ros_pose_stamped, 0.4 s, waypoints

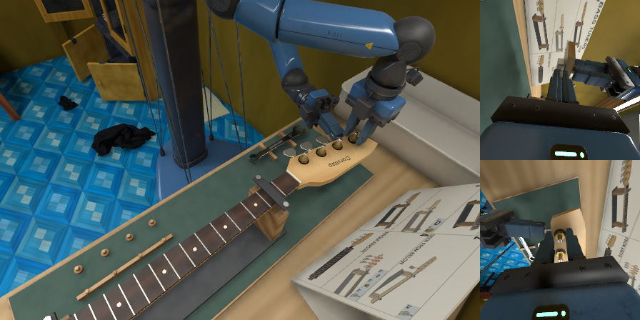R 563 52 166, 0 0 -100, 100 -8 0, 26. L 519 63 124, 94 -34 0, 0 0 100, 4. Base. Camera 697 -456 605, -44 44 -78, 66 75 6
right_pose: {position: {x: 0.5634, y: 0.0518, z: 0.1656}, orientation: {x: -0.735, y: -0.678, z: -0.002, w: 0.001}}
right_gripper: {position: 0.0258}
left_pose: {position: {x: 0.5190, y: 0.0634, z: 0.1237}, orientation: {x: 0.579, y: 0.408, z: 0.404, w: 0.579}}
left_gripper: {position: 0.0037}
base: {forward: 0.0000, left: 0.0000, turn_left: 0.000}

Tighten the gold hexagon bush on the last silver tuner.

right_pose: {position: {x: 0.5629, y: 0.0516, z: 0.1646}, orientation: {x: -0.369, y: -0.929, z: -0.001, w: 0.002}}
left_pose: {position: {x: 0.5188, y: 0.0634, z: 0.1239}, orientation: {x: 0.578, y: 0.408, z: 0.404, w: 0.579}}
left_gripper: {position: 0.0000}
base: {forward: 0.0001, left: 0.0000, turn_left: 0.000}
